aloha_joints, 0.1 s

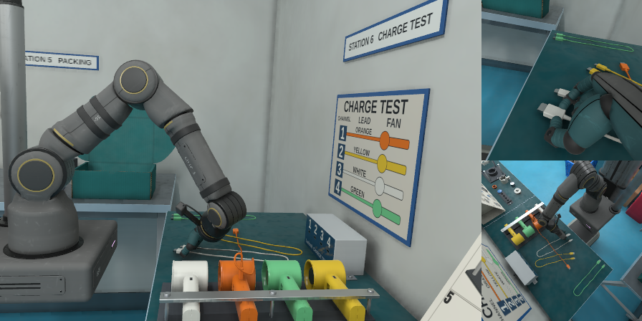R joints -5 39 -19 111 52 77 -108, 349 61 4, -55 16 -82, 29 96 0, 5, tips 15 26 90, 15 50 92, 6 37 53. Torso joints 445. Base. Camera 345 -799 356, 15 98 -14, 99 -14 5
[-0.091, 0.675, -0.326, 1.930, 0.914, 1.339, -1.881, 0.07, 0.015, 0.026, 0.090, 0.015, 0.050, 0.092, 0.006, 0.037, 0.053, 0.445, 0.000, 0.000, 0.000]

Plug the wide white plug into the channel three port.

[-0.097, 0.638, -0.333, 1.938, 0.899, 1.357, -1.857, 0.02, 0.015, 0.028, 0.089, 0.015, 0.047, 0.091, 0.006, 0.037, 0.055, 0.445, 0.000, 0.000, 0.000]
